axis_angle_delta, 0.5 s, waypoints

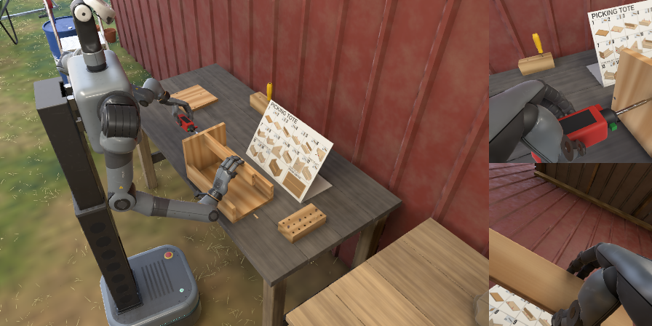R 467 -120 970, 90 42 -11, 10 3 99, 57, tips 17 10 124, 27 83 125, 6 84 124, -16 85 121. L 384 296 960, 5 -45 -89, -98 -19 4, 35, tips 17 -21 123, 26 -72 125, 6 -72 125, -15 -71 121. Base. Camera 6 -1252 2048, 31 69 -66, 91 -42 -1

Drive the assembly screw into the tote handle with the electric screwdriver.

right position: -0.1 0.3 -0.1; rotation: -0.07 0.97 0.22 1.4; gripper: 4.3; thumb: 0.9 5.7 -2.3; index: -0.2 -3.2 -0.7; middle: -0.1 -2.0 -0.4; ring: -0.2 -0.8 0.0
left position: 0.1 -0.6 0.2; rotation: 0.03 -0.99 -0.14 1.8; gripper: 2.0; thumb: 0.6 -5.1 -2.5; index: -0.3 3.3 -1.3; middle: 0.0 2.0 -0.9; ring: 0.0 1.0 -0.3
